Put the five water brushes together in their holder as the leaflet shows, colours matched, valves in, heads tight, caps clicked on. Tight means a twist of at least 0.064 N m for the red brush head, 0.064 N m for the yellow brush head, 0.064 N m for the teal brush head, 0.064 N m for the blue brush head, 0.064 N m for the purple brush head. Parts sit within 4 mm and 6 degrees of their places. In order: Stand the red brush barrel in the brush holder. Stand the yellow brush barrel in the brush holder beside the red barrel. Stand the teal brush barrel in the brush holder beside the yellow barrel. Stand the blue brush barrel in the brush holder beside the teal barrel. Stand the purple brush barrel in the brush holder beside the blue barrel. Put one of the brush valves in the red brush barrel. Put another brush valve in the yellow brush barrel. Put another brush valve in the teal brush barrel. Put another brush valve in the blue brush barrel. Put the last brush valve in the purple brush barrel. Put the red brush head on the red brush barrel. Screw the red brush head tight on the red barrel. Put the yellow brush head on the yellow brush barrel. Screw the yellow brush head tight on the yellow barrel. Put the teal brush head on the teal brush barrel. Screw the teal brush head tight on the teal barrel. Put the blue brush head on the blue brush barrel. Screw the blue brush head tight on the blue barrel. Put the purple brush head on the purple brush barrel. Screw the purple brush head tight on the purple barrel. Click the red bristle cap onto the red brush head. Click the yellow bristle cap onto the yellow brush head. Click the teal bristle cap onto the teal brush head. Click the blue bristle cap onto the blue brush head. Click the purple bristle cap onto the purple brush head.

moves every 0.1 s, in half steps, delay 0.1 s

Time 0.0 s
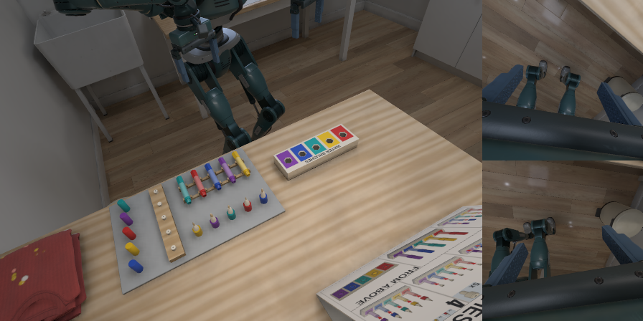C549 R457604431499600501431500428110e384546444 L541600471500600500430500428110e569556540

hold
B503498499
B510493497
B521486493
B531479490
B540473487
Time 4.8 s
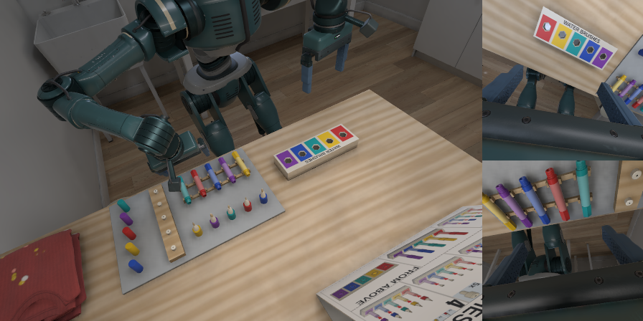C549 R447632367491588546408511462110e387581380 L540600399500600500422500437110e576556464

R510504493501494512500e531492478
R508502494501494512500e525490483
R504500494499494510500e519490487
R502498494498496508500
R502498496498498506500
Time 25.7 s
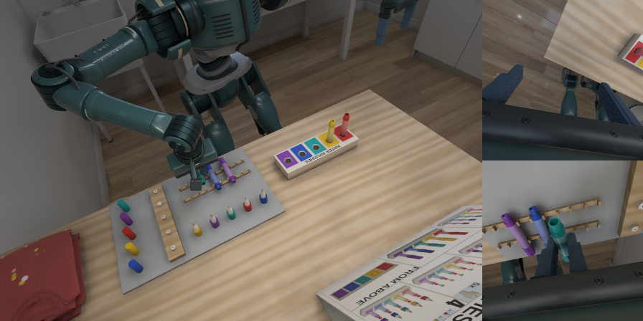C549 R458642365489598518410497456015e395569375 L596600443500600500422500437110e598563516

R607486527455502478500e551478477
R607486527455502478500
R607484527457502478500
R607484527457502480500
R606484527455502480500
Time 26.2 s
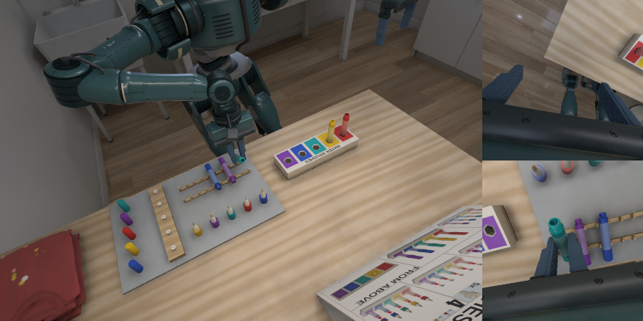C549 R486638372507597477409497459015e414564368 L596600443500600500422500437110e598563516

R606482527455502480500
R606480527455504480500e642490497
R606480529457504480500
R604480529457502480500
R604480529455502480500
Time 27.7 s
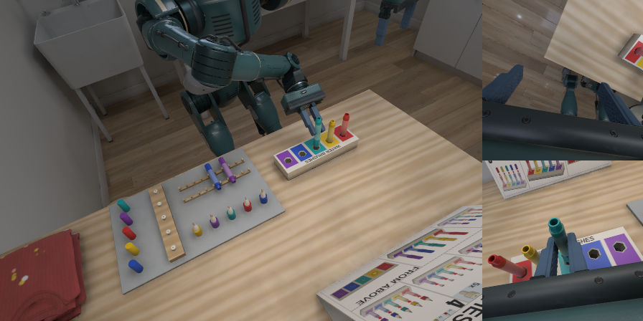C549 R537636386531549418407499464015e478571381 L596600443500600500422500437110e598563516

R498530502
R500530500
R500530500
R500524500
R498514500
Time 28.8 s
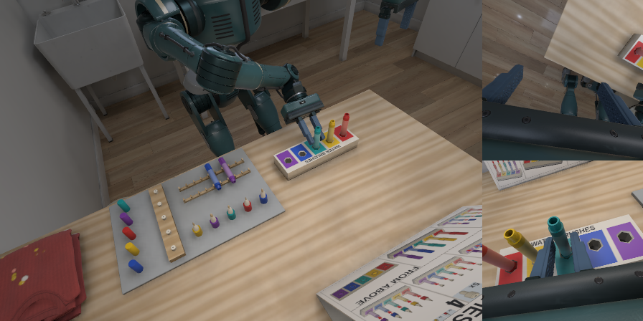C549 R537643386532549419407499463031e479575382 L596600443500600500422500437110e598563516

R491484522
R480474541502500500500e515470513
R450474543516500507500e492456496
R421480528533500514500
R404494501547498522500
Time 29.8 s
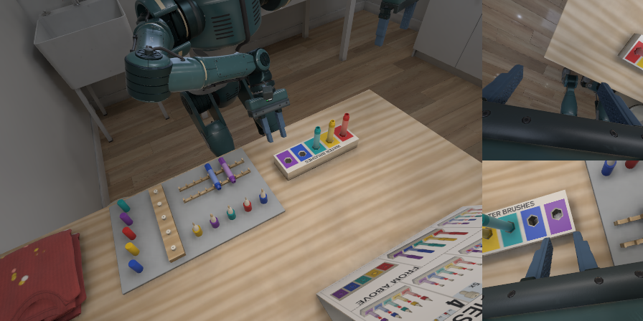C549 R503641387514591460408497460031e434565366 L596600443500600500422500437110e598563516

R402512463557498523500
R400510463557498525500
R400508463555498525500
R402506465555496525500
R402508465557496525500
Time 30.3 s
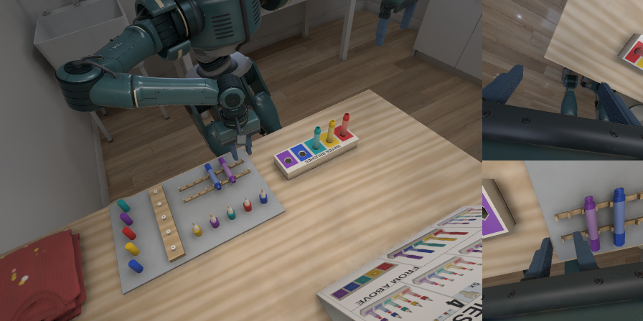C549 R477643377493599510409498458031e407568370 L596600443500600500422500437110e598563516

R406512467553498523500
R429520476539498518500
R457524486525498511500e506508498
R482516493512498507500
R494506496
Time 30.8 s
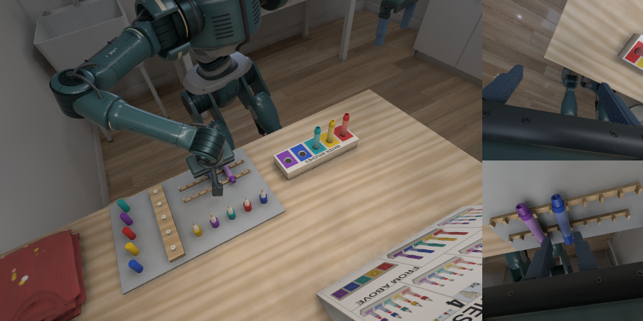C549 R459648371479587545410501456031e405572370 L596600443500600500422500437110e598563516

hold
R500500500498500500500
R500502500
R502516498
R502532498498498500492
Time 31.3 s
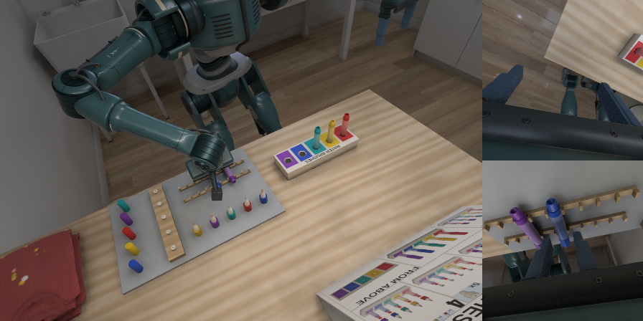C549 R459648370478587545410500456031e406572370 L596600443500600500422500437110e598563516

R502536498
R500532500
R500518500
hold
R500500500
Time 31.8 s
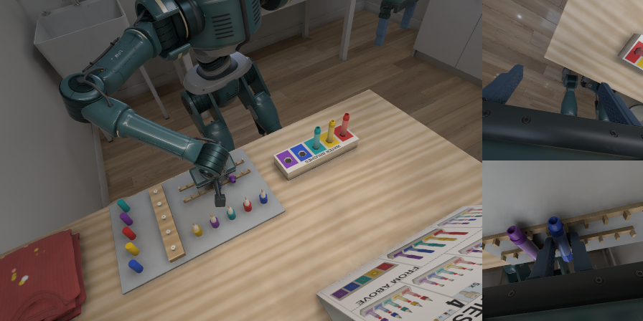C549 R459655370477587544411499455023e408575369 L596600443500600500422500437110e598563516

R500500500500500498485
hold
hold
hold
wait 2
R498474500
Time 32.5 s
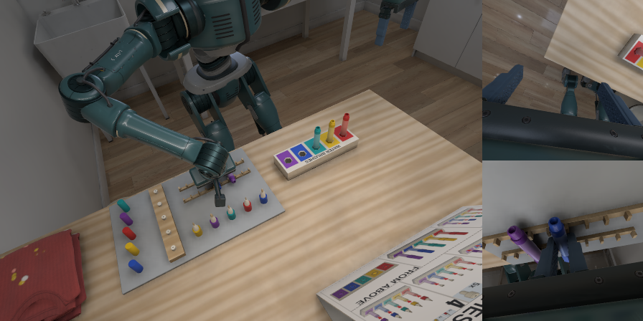C549 R459655370478587544411500455015e407575370 L596600443500600500422500437110e598563516

R504448500496502500500
R532438504480502491500
R565446511463502484500
R583460514451502478500e508468500
R591474513447502477500
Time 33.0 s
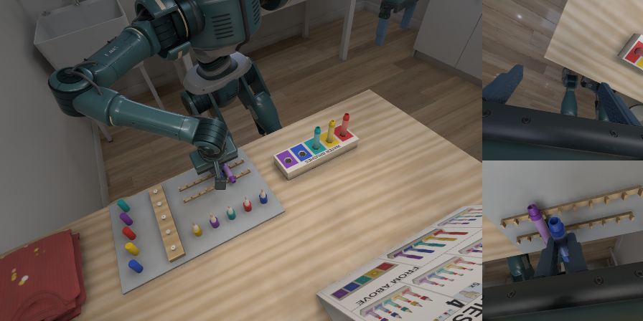C549 R468643371486595527410499456015e405568371 L596600443500600500422500437110e598563516

R591482513445502475500
R591482511445502475500
R591480511445502475500
R591480511445502475500
R589478513445504475500
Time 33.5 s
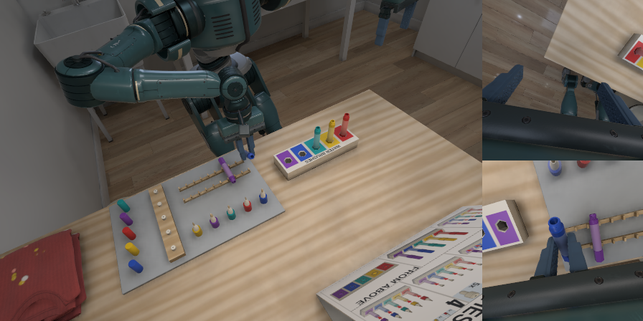C549 R491638375507597477409497459015e420563367 L596600443500600500422500437110e598563516

R589476513445504475500
R591474513445502475500
R589476513445502475500
R587482514445504475500
R581492516447502477500
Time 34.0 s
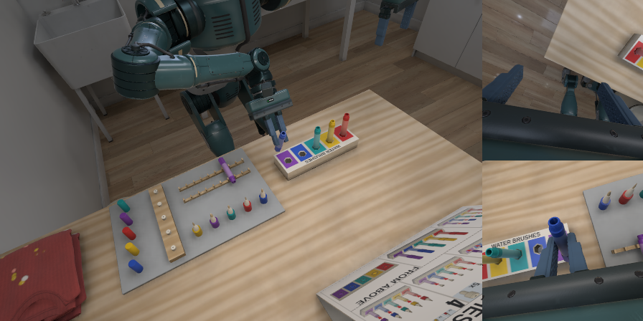C549 R515632378526570433408498462015e453564369 L596600443500600500422500437110e598563516

R559510513463502484500
R532524508477500489500
R512520503
hold
hold
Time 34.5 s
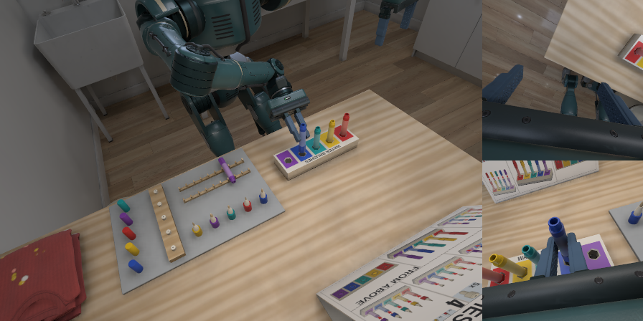C549 R526635381532548418407499463015e468570375 L596600443500600500422500437110e597563516

R500500500
R500502500
R500512498500502500500
R500524498
R500530500
R500530500500500502500
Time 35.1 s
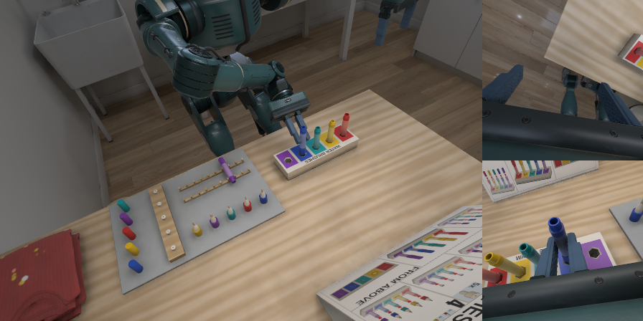C549 R526638381531548418407499464015e469573375 L596600443500600500422500437110e598563516

R500530498
R500526500
R500516500
R500506500
hold
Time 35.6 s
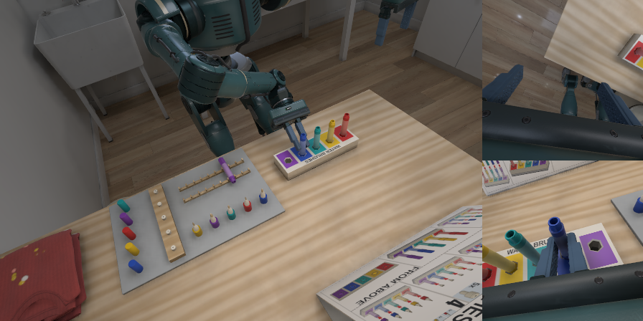C549 R526643381531548418407498464015e470576376 L596600443500600500422500437110e598563516

hold
R500504500500500500516
R500502498
hold
R500494502
R493486520e514480507
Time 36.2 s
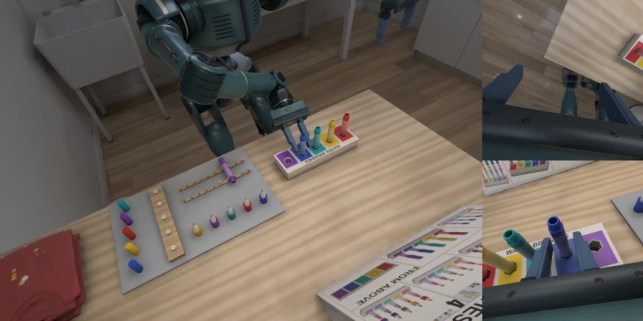C549 R526644381531548418407498464031e470576376 L596600443500600500422500437110e598563516

R484476539502500500500e523466515 Le500496498
R465470554510500505500e502472500
R447470559523500511500e473484483
R436482535535498516500e436482467 Le500504500
R432500509545498520500
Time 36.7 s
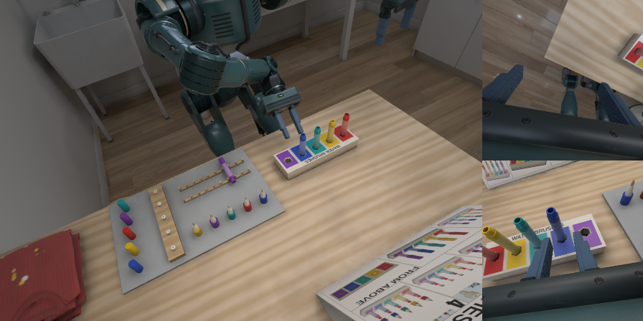C549 R517637392529558424407498463031e467570374 L596600443500600500422500437110e598562516

R433510489551498521500
R435514479553498521500
R437518475551498521500
R439518475551498521500
R439516475551498521500
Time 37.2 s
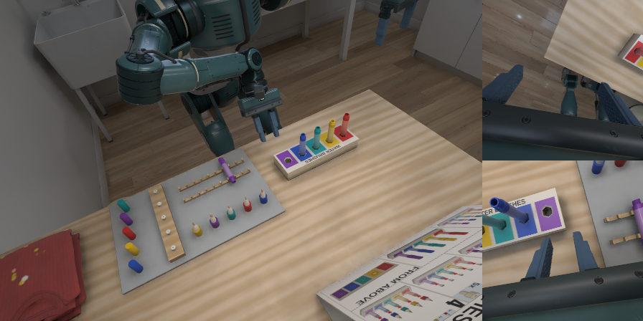C549 R500640388515590459408497460031e433566366 L596600443500600500422500437110e598563516

R439514473551498521500
R439514473551498521500
R439512475551498523500
R439512475551498523500
R439510475551498521500
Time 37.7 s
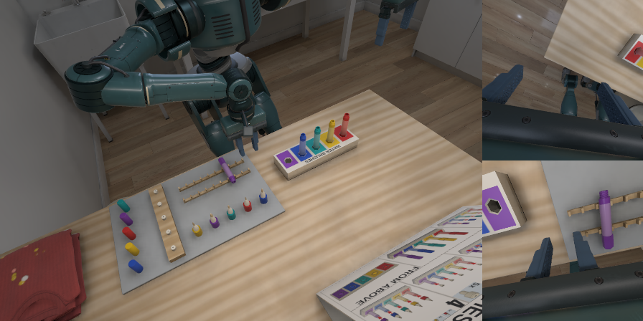C549 R484644381495600505409498458031e414569368 L596600443500600500422500437110e598563516

R439510477551498521500
R443510479547496520500
R457514484535496514500
R471514489523498511500
R486510495
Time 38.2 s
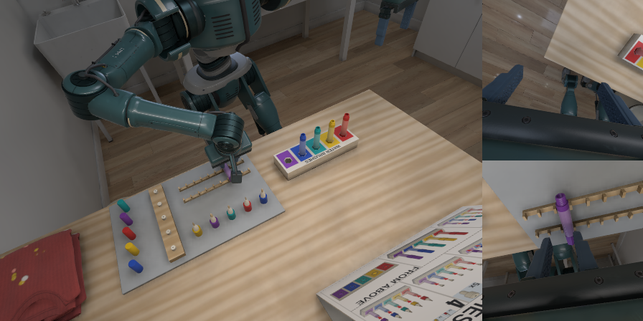C549 R470647376480588542410500456031e412573368 L596600443500600500422500437110e598563516

hold
R500500498500500500500
hold
R500500500
Re504492500
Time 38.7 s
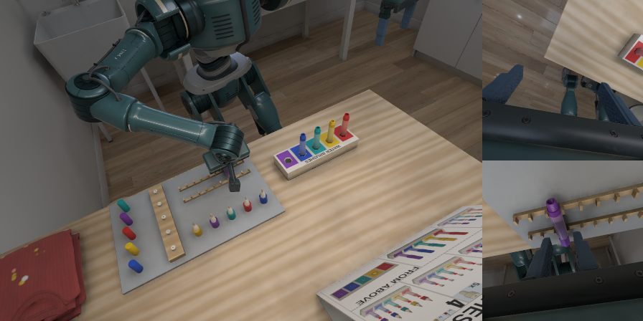C549 R469648375478587545410500456031e412574368 L596600443500600500422500437110e597563516

hold
R500508500
R500524498
R502536498500500500492
R502536498
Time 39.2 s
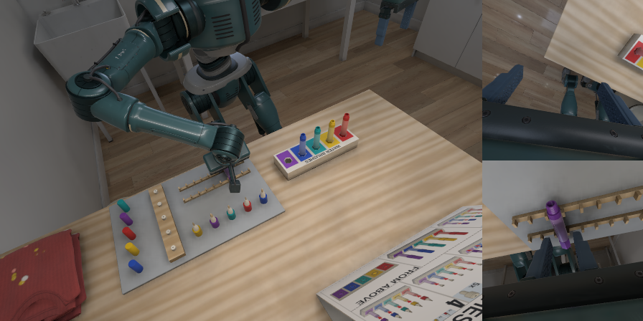C549 R469651375478587545410500456030e414575368 L596600443500600500422500437110e598563516

R500526498
hold
hold
R500500500
R500500500500500500485
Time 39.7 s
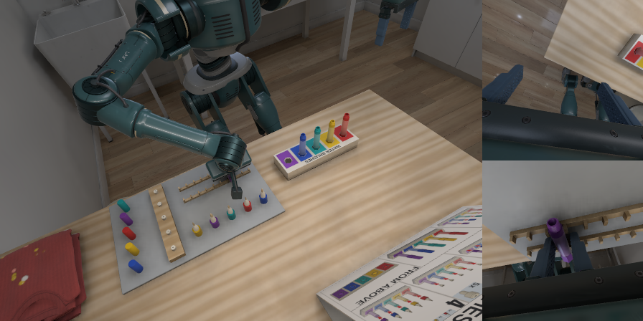C549 R469655375478587545410500456023e415576367 L596600443500600500422500437110e598563516

hold
hold
hold
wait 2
R498474500
R502450500496500500500
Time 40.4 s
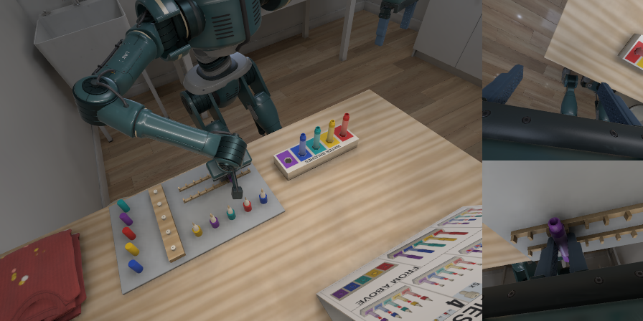C549 R469655375478587545410500456015e414575368 L596600443500600500422500437110e597563516

R524448501478500491500
R546462502459502482500
R560472499449502479500
R562476499447502477500e506472500
R562478499447502475500e516470499
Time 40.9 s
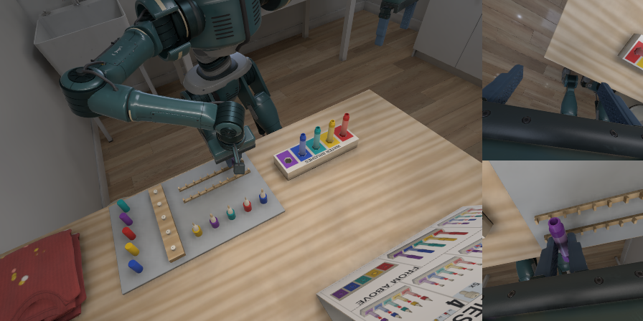C549 R479644375489598517410498457015e412569368 L596600443500600500422500437110e598562516

R562478499445502475500e524474497
R562478499445502475500e534486494
R562474499447504475500
R560474499447504477500
R560474499445502477500
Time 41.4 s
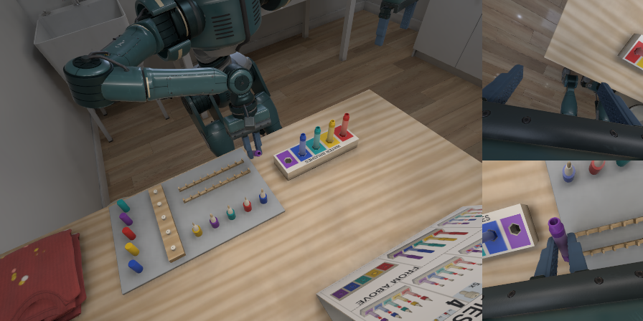C549 R495638375512594468408498460015e423564367 L596600443500600500422500437110e598563516

R560474499445502477500
R560476499445504477500
R558480501445504477500
R554488503449502477500
R540504504463500482500
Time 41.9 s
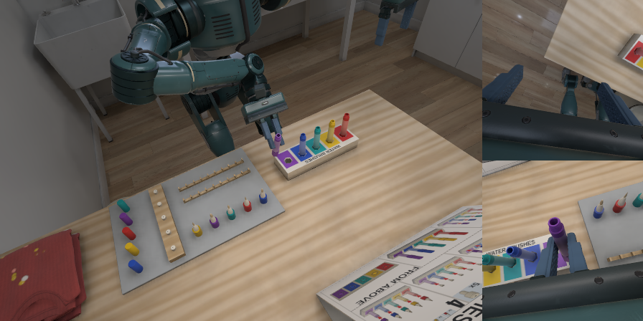C549 R511632375527563427407497463015e449567368 L596600443500600500422500437110e598563516

R524520503477500489500
R510518499490500495500
R502508500496500498500
R500500500
hold
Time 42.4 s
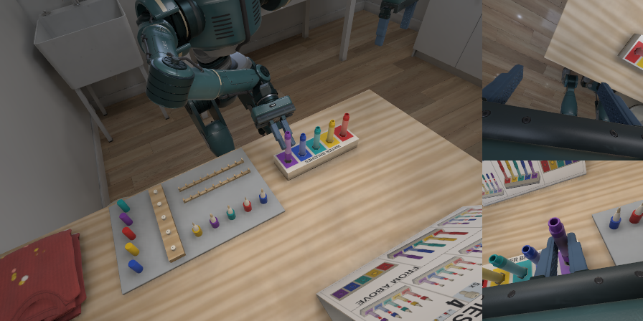C549 R515635375532548419407499463015e456572369 L596600443500600500422500437110e598563516

R500502500
R500512500502502502500
R500524502
R500530502
R500530500
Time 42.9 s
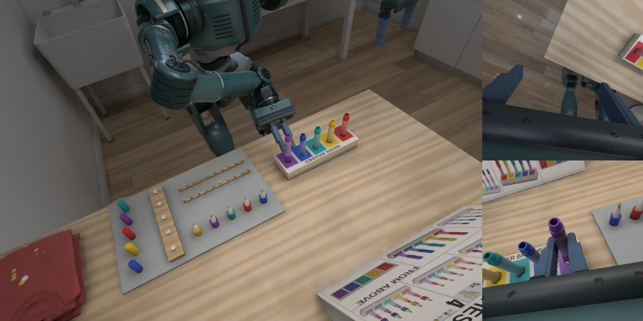C549 R515639376530549418407499464015e457574370 L596600443500600500422500437110e598563516

R500528500
R498524500
R500514500
hold
hold
